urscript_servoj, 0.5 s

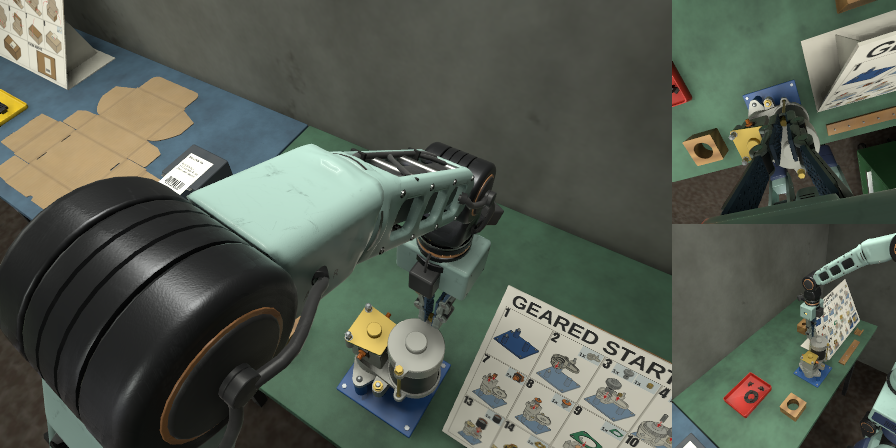R joints 12 21 10 109 -4 51 1, 476 -30 1067, -1 0 -100, -2 -100 0, 9. Torso joints 442. Base. Camera 163 -159 1719, 45 42 -79, 58 -81 -10
servoj([0.2170, 0.3587, 0.1774, 1.9034, -0.0757, 0.8940, 0.0179])
rq_move(238)
set_torso([0.442])
set_base([0.000, 0.000, 0.0000])

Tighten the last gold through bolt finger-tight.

servoj([0.0205, 0.3573, -0.0583, 1.9026, 0.0309, 0.8924, 1.1070])
rq_move(254)
